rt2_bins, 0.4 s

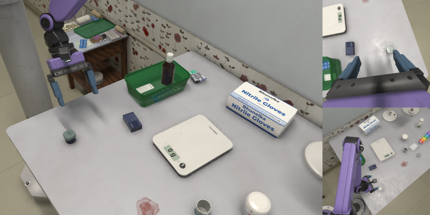R 260 -199 137, 32 -40 -86, -79 -62 0, 94. Camera 492 -782 680, 2 72 -69, 100 4 8

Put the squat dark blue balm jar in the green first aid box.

0 102 95 95 132 131 121 1
